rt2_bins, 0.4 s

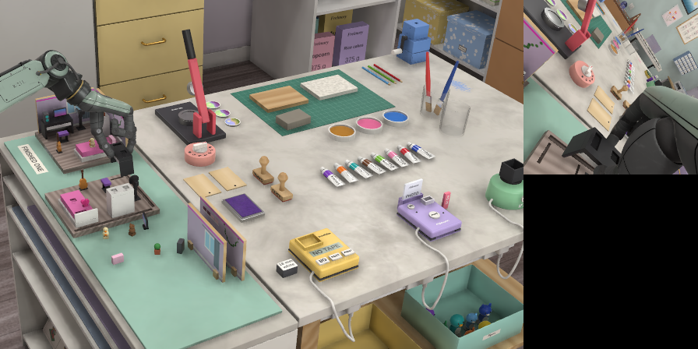R 554 271 892, 12 -29 -95, 99 13 9, 16, tips 20 33 148, 21 81 150, 8 54 76, -13 52 67. Camera 251 -1519 1951, 30 79 -53, 95 -32 5

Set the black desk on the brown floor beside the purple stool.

0 129 132 96 128 128 141 254 128 128 128 128 128 128 128 128 128 128 128 128
